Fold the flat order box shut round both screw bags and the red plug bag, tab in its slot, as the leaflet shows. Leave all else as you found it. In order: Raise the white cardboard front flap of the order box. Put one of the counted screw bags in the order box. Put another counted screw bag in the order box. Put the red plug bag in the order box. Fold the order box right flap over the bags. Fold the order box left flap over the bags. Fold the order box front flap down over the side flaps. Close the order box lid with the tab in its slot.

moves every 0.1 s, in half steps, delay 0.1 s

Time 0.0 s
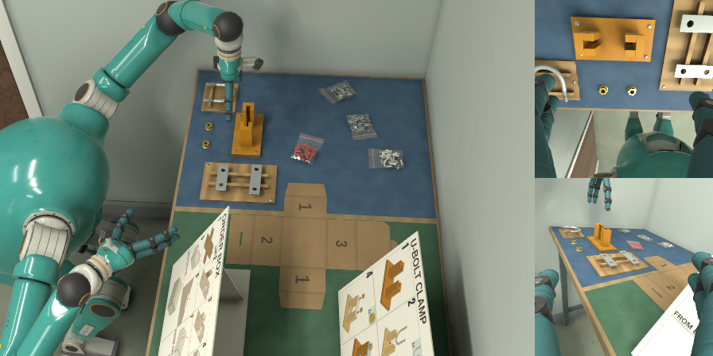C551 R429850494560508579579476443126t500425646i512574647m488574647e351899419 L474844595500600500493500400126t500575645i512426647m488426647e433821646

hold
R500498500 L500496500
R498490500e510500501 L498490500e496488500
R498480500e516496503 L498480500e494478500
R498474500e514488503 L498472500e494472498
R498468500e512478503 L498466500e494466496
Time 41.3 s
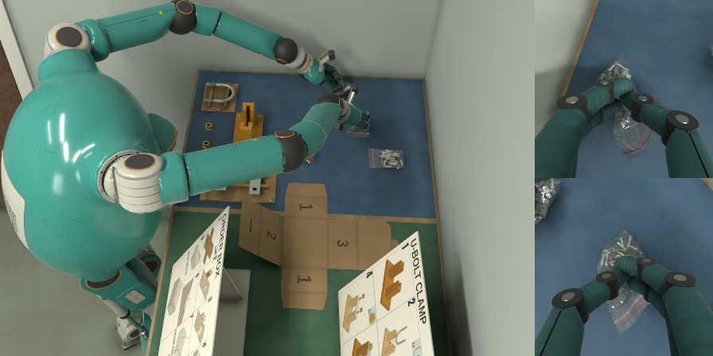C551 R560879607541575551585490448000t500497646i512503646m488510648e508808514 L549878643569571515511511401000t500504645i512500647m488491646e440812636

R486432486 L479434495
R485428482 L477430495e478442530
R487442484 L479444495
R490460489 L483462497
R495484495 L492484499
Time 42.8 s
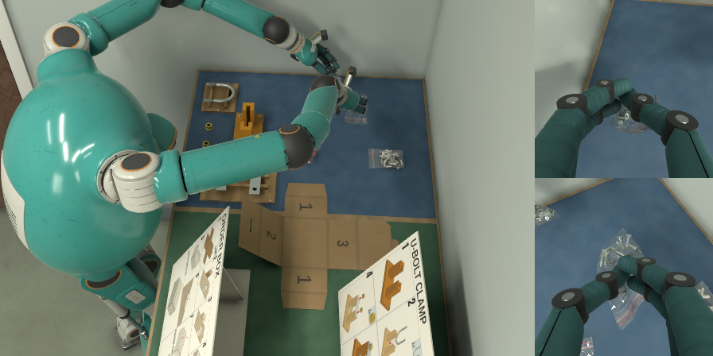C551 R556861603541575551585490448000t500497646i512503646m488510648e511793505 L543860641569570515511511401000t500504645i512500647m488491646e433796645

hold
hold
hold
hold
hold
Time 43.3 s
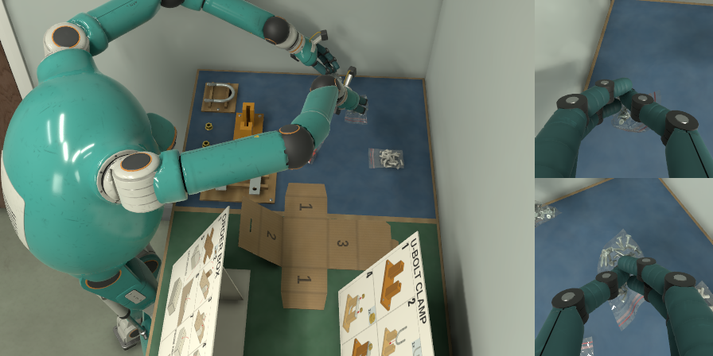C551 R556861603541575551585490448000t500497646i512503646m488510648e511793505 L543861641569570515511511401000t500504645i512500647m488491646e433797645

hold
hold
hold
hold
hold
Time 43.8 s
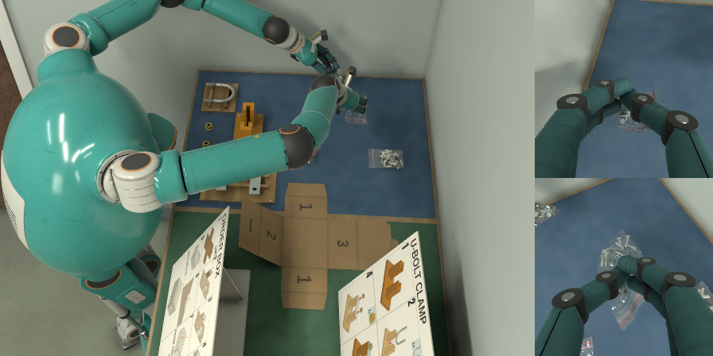C551 R556861603541575551585490448000t500497646i512503646m488510648e511793505 L543861641569570515511511401000t500504645i512500647m488491646e433797645

hold
hold
hold
hold
hold
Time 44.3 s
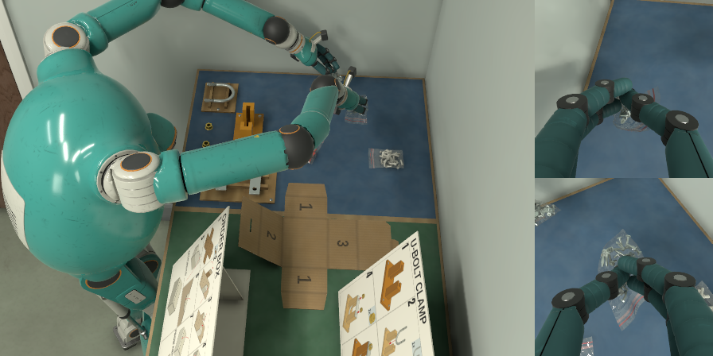C551 R556861603541575551585490448000t500497646i512503646m488510648e511793505 L543861641569570515511511401000t500504645i512500647m488491646e433797645

hold
hold
hold
hold
hold
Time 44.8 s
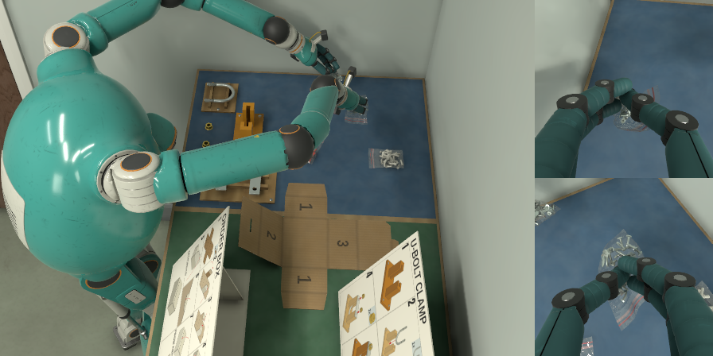C551 R556861603541575551585490448000t500497646i512503646m488510648e511793505 L543861641569570515511511401000t500504645i512500647m488491646e433797645

hold
hold
hold
hold
hold
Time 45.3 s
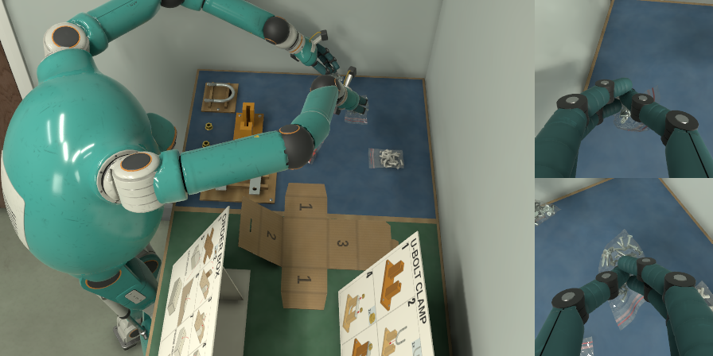C551 R556861603541575551585490448000t500497646i512503646m488510648e511793505 L543861641569570515511511401000t500504645i512500647m488491646e433797645

hold
hold
hold
hold
hold
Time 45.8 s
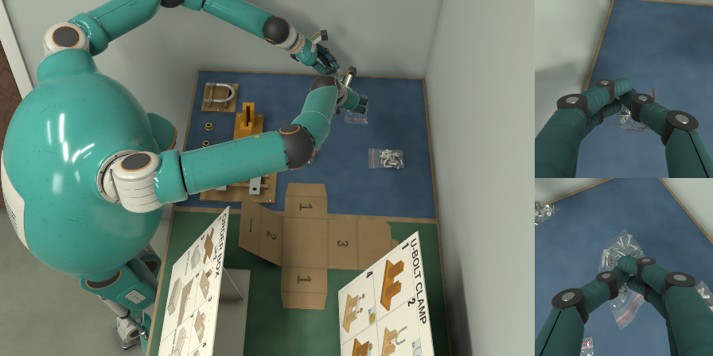C551 R556861603541575551585490448000t500497646i512503646m488510648e511793505 L543861641569570515511511401000t500504645i512500647m488491646e433797645

hold
hold
hold
hold
hold
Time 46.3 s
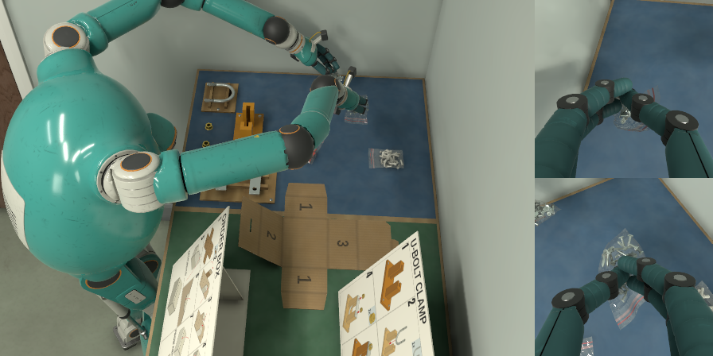C551 R556861603541575551585490448000t500497646i512503646m488510648e511793505 L543861641569570515511511401000t500504645i512500647m488491646e433797645

hold
hold
hold
hold
hold
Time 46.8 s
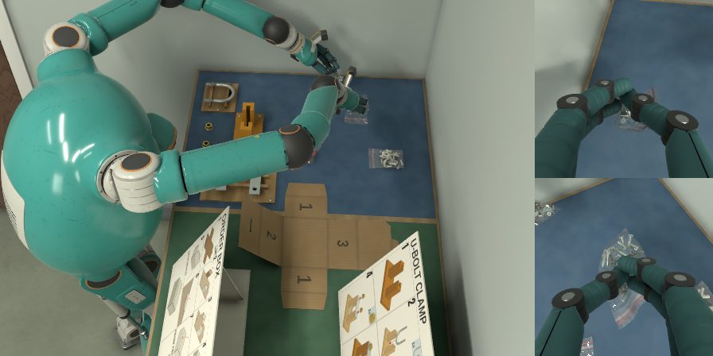C551 R556861603541575551585490448000t500497646i512502646m488510648e511793505 L543861641569570515511511401000t500504645i512500647m488491645e433797645

hold
hold
hold
hold
hold
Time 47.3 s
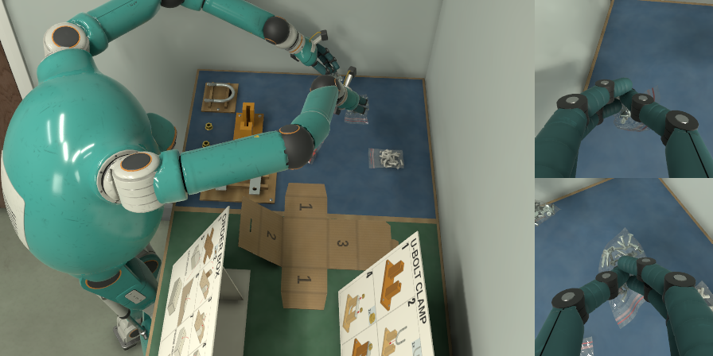C551 R556861603541575551585490448000t500497646i512502646m488510648e511793505 L543861641569570515511511401000t500504645i512500647m488491645e433797645

hold
hold
hold
hold
hold
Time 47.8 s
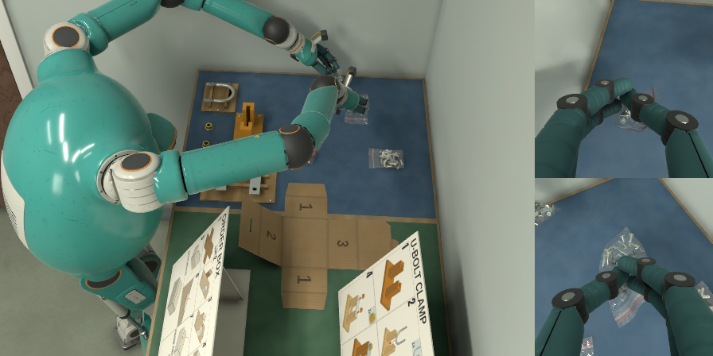C551 R556861603541575551585490448000t500497646i512502646m488510648e511793505 L543861641569570515511511401000t500504645i512500647m488491645e433797645

hold
hold
hold
hold
hold
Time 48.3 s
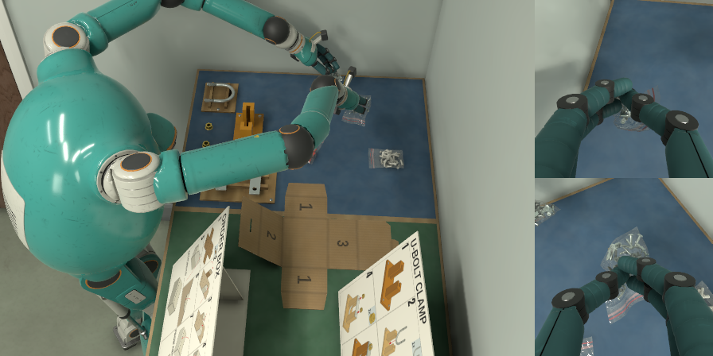C551 R556861603541575551585490448000t500497646i512502646m488510648e511793505 L543861641569570515511511401000t500505645i512500647m488491645e433797645

hold
hold
hold
hold
hold
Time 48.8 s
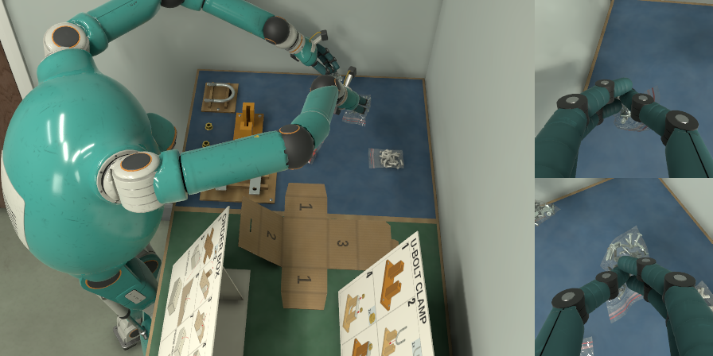C551 R556861603541575551585490448000t500497646i512502646m488510648e511793505 L543861641569570515511511401000t500505645i512500647m488491645e433797645

hold
hold
hold
hold
hold
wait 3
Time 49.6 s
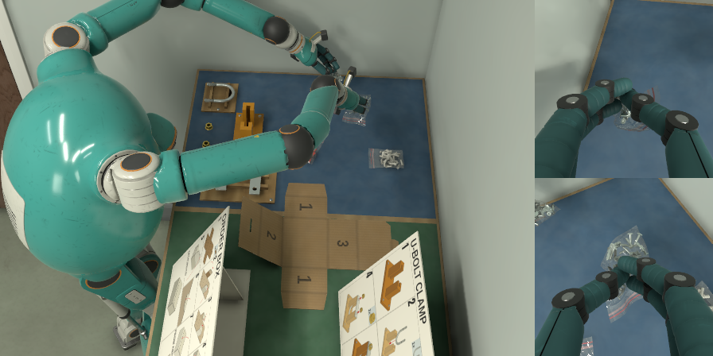C551 R556861603541575551585490448000t500497646i512502646m488509648e511793505 L543861641569570515511511401000t500505645i512500647m488491645e433797645

hold
hold
hold
hold
hold
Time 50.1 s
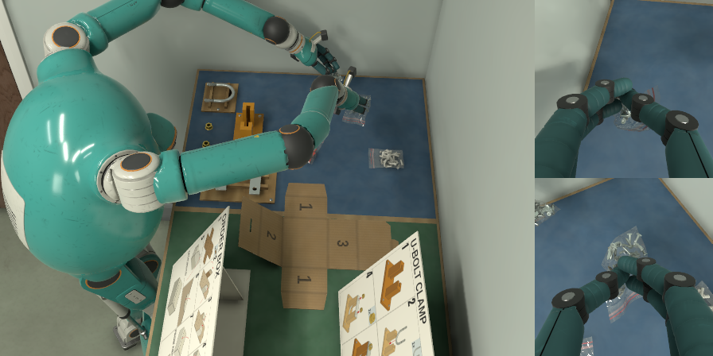C551 R556861603541575551585490448000t500497646i512502646m488509647e511793505 L543861641569570515511511401000t500505645i512500647m488491645e433797645

hold
hold
hold
hold
hold
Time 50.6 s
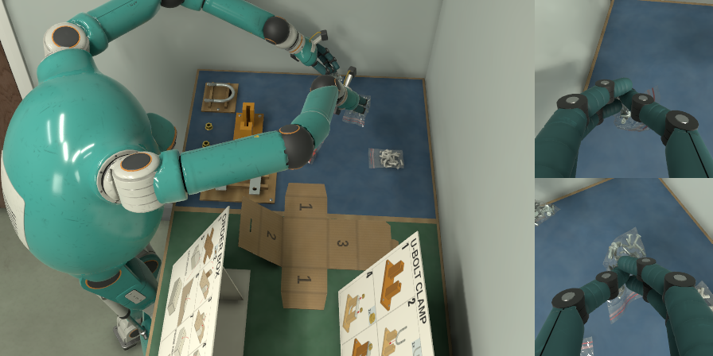C551 R556861603541575551585490448000t500497646i512502646m488509647e511793505 L543861641569570515511511401000t500505646i512500647m488491645e433797645

hold
hold
hold
hold
hold
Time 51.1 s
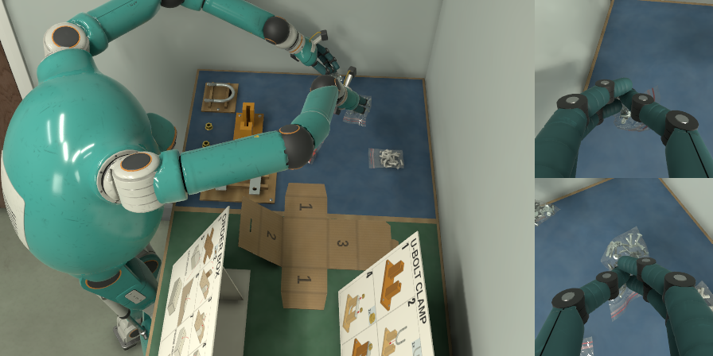C551 R556861603541575551585490448000t500497646i512502646m488509648e511793505 L543861641569570515511511401000t500505646i512500647m488491645e433797645

hold
hold
hold
hold
hold
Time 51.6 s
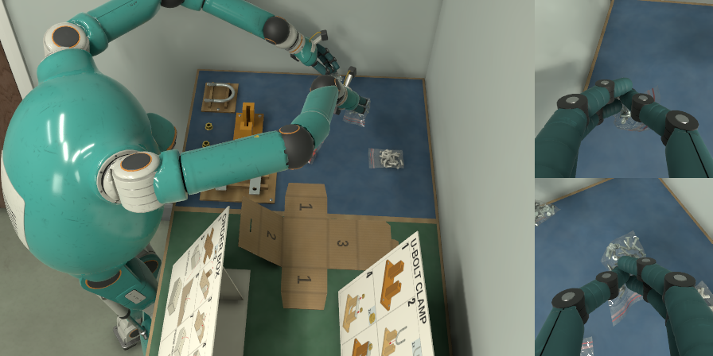C551 R556861603541575551585490448000t500497646i512502646m488509647e511793505 L543861641569570515511511401000t500505646i512500647m488491645e433797645

hold
hold
hold
hold
hold
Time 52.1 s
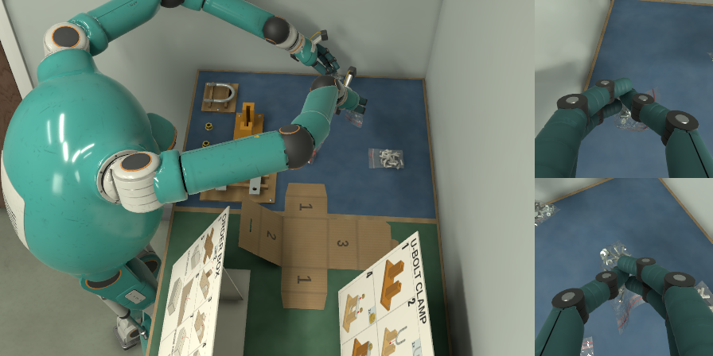C551 R556861603541575551585490448000t500497646i512502646m488508647e511793505 L543861641569570515511511401000t500505646i512500647m488491645e433797645

Ri500491496
hold
Rt500498500i500501500m500502501
Rt500496500
Rt500498500
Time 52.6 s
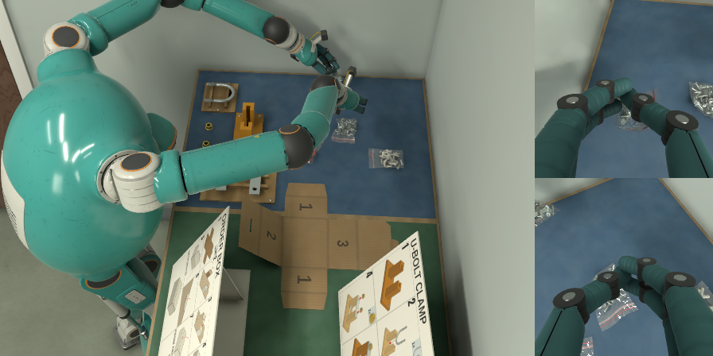C551 R556861603541575551585490448000t500498645i512503646m488504646e511793505 L543861641569570515511511401000t500505646i512500647m488491645e433797645

Rt500504498i500496498m500497499
Rt500502499i500498499m500499499
Lm500506498
hold
Rt500502499m500499500
hold
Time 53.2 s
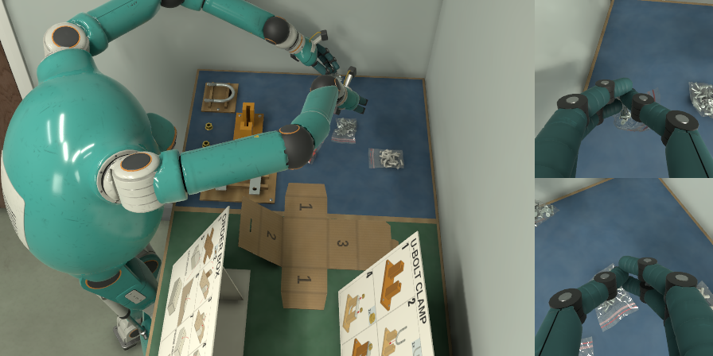C551 R556861603541575551585490448000t500496645i512503646m488505646e511793505 L543861641569570515511511401000t500505646i512500647m488491645e433797645

hold
hold
hold
hold
hold
Rt500501500i500499500
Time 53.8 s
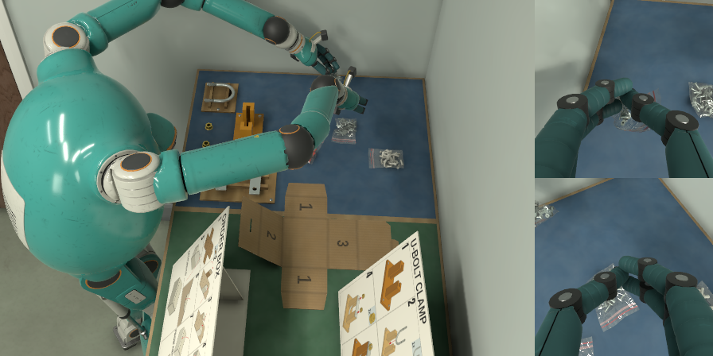C551 R556861603541575551585490448000t500496645i512503646m488505646e511793505 L543861641569570515511511401000t500505646i512500647m488491645e433797645

Rt500501500
Rt500501499
hold
hold
hold
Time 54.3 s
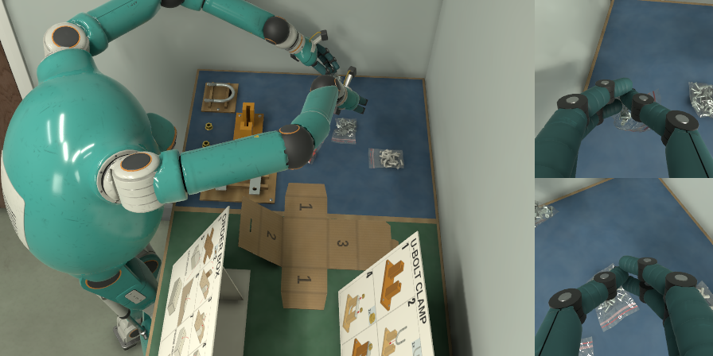C551 R556861603541575551585490448000t500496645i512504647m488505646e511793505 L543861641569570515511511401000t500505646i512500647m488491645e433797645

Rt500502499i500499499
hold
hold
hold
hold
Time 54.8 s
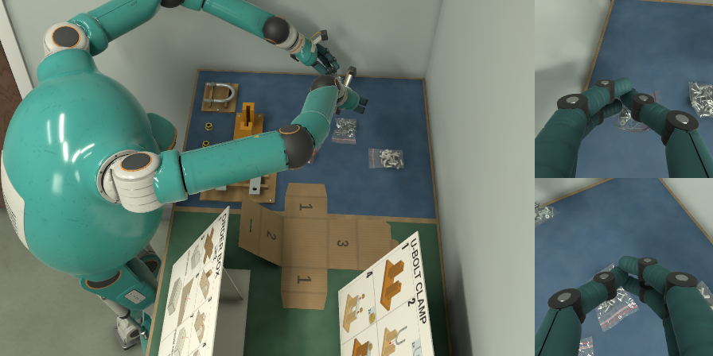C551 R556861603541575551585490448000t500496645i512503646m488505646e511793505 L543861641569570515511511401000t500505646i512500647m488491645e433797645

hold
hold
hold
hold
hold
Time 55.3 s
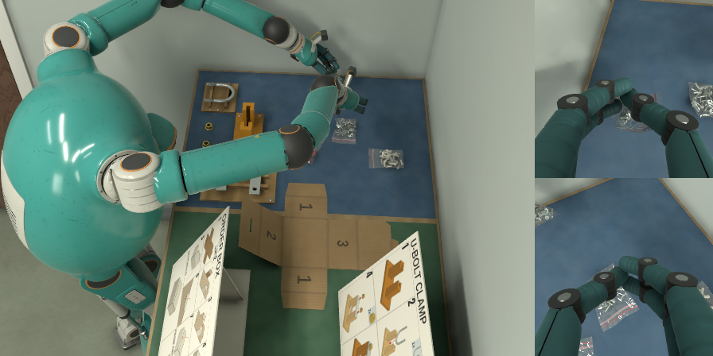C551 R556861603541575551585490448000t500496645i512503646m488505646e511793505 L543861641569570515511511401000t500505646i512500647m488491645e433797645

hold
hold
hold
hold
hold
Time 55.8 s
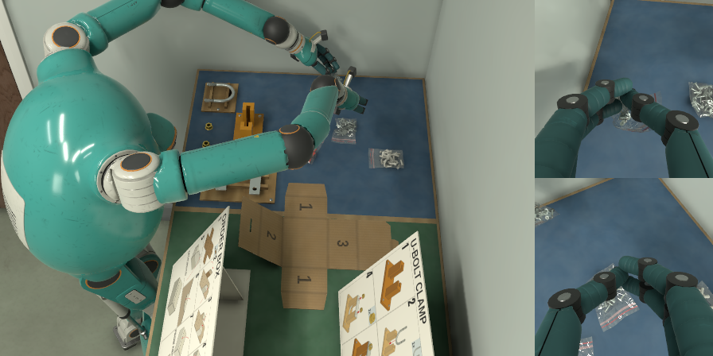C551 R556861603541575551585490448000t500496645i512503646m488505646e511793505 L543861641569570515511511401000t500505646i512500647m488491645e433797645

hold
hold
hold
hold
hold
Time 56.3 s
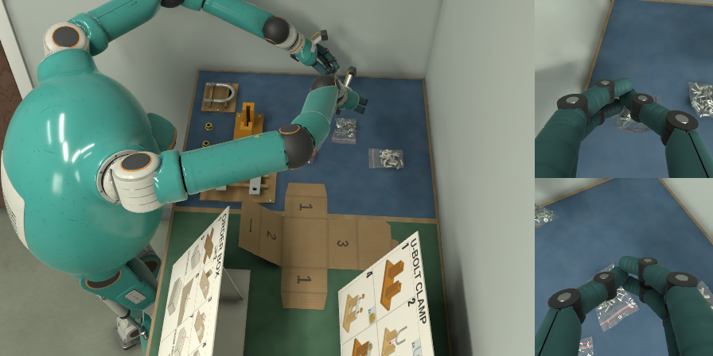C551 R556861603541575551585490448000t500496645i512503646m488505646e511793505 L543861641569570515511511401000t500504645i512500647m488492645e433797645

hold
hold
Lt500493497i500505497m500501500
Li500503497
Lt500494497m500501500
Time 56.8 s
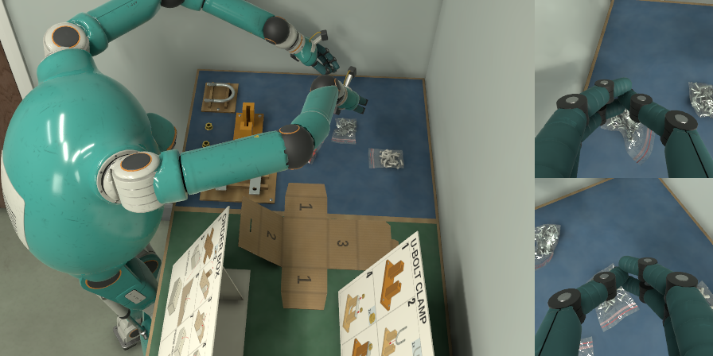C551 R556861603541575551585490448000t500496645i512503646m488505646e511793505 L543861641569570515511511401000t500503645i512499647m488494644e433797645

Lt500496498i500503498m500499501
Lt500500499i500501499m500497501
Li500500499
Li500501499
R500502498t500501499i500499500 L498502500t500500499i500500499
R495508491t500492501i500508501m500507501e501494494 L490506498t500508501i500492501m500493501
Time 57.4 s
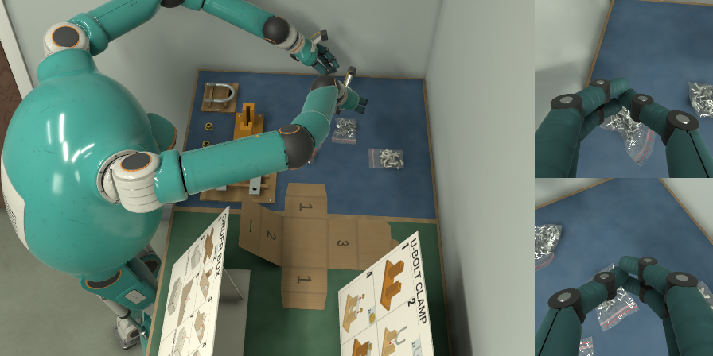C551 R556861603541575551585490448000t500496645i512503646m488505646e511793505 L543861641569570515511511401000t500504644i512496646m488491646e433797645

R487514484t500479501i500522501m500520501 L481510495t500521502i500483501m500483501
R483516482t500472501i500526501m500524501 L473514494t500524501i500472501m500478501
R483518482t500478500i500523500m500522500 L469516495t500523500i500477500m500482500
R490512487 L471514494
R497506494 L479510495t500507500
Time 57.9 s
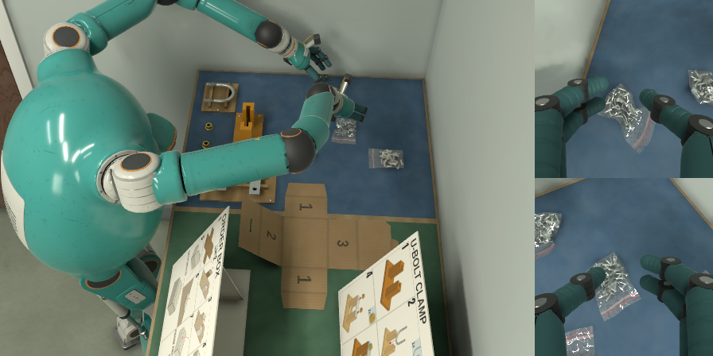C551 R553864599541575551585489448040t500470646i512527647m488527647e512793501 L538864640569570515511511401038t500527646i512473647m488471647e429797648

Ri500502500 L490506498t500502500
hold
L500500500
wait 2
R498510502 L500510500
R497522505 L502522502
